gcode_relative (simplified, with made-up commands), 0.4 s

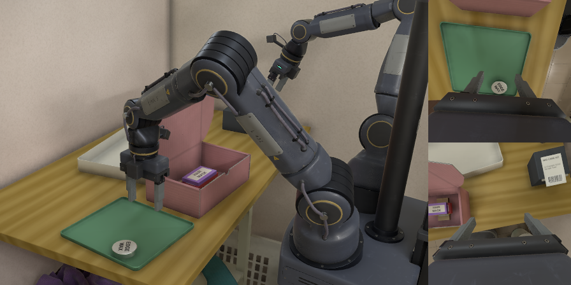R 450 -320 1081, 41 1 -91, 4 -100 0, 110. L 470 276 936, 0 0 -100, -100 -4 0, 70. Base. Camera -207 1039 1504, 50 -78 -38, -83 -55 4

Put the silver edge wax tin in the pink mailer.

T1 G91 G1 X0.0 Y0.7 Z0.2
T2 G91 G1 X-8.7 Y67.2 Z-15.9
